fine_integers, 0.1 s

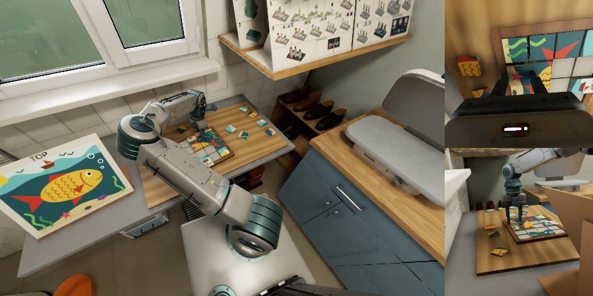R 596 27 891, 0 0 -100, -98 -19 0, 47. Camera -6 124 1537, 57 -21 -79, -35 -94 0
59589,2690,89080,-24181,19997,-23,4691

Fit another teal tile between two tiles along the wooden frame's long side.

59662,2703,88878,-24209,19963,-15,3711
